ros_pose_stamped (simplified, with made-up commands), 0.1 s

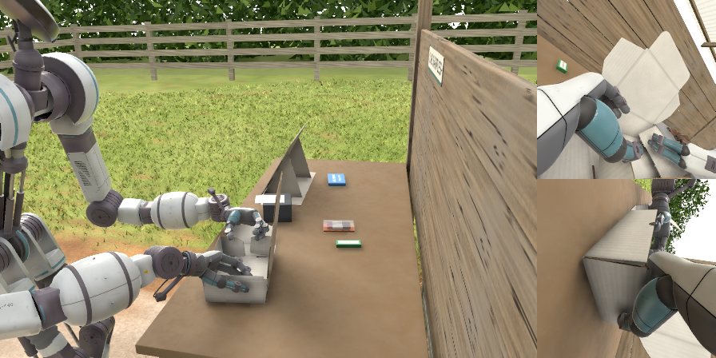R 654 -105 57, 86 2 -51, -2 100 0, 28, tips 19 34 152, 28 88 155, 6 77 153. L 620 120 90, 7 -98 -17, -98 -4 -18, 62, tips 26 -17 154, 30 -99 155, 7 -100 155. Base. Camera 865 -1165 758, -11 93 -34, 99 11 -3
right_pose: {position: {x: 0.6542, y: -0.1053, z: 0.0570}, orientation: {x: -0.008, y: 0.868, z: 0.007, w: 0.496}}
right_gripper: {position: 0.0281}
right_thumb: {thumb_x: 0.0190, thumb_y: 0.0338, thumb_z: 0.1524}
right_index: {index_x: 0.0281, index_y: 0.0878, index_z: 0.1550}
right_middle: {middle_x: 0.0062, middle_y: 0.0768, middle_z: 0.1528}
left_pose: {position: {x: 0.6204, y: 0.1200, z: 0.0896}, orientation: {x: 0.511, y: -0.570, z: 0.510, w: 0.393}}
left_gripper: {position: 0.0623}
left_thumb: {thumb_x: 0.0260, thumb_y: -0.0166, thumb_z: 0.1536}
left_index: {index_x: 0.0299, index_y: -0.0988, index_z: 0.1546}
left_middle: {middle_x: 0.0069, middle_y: -0.0997, middle_z: 0.1547}
base: {forward: 0.0000, left: 0.0000, turn_left: 0.000}

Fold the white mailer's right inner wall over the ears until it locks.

right_pose: {position: {x: 0.6572, y: -0.1054, z: 0.0553}, orientation: {x: -0.010, y: 0.869, z: 0.005, w: 0.494}}
right_gripper: {position: 0.0344}
right_thumb: {thumb_x: 0.0200, thumb_y: 0.0308, thumb_z: 0.1524}
right_index: {index_x: 0.0291, index_y: 0.0918, index_z: 0.1550}
right_middle: {middle_x: 0.0062, middle_y: 0.0838, middle_z: 0.1538}
left_pose: {position: {x: 0.6193, y: 0.1198, z: 0.0781}, orientation: {x: 0.507, y: -0.572, z: 0.512, w: 0.392}}
left_gripper: {position: 0.0428}
left_thumb: {thumb_x: 0.0220, thumb_y: -0.0316, thumb_z: 0.1516}
left_index: {index_x: 0.0299, index_y: -0.0888, index_z: 0.1536}
left_middle: {middle_x: 0.0059, middle_y: -0.0937, middle_z: 0.1537}
base: {forward: 0.0002, left: 0.0000, turn_left: 0.000}
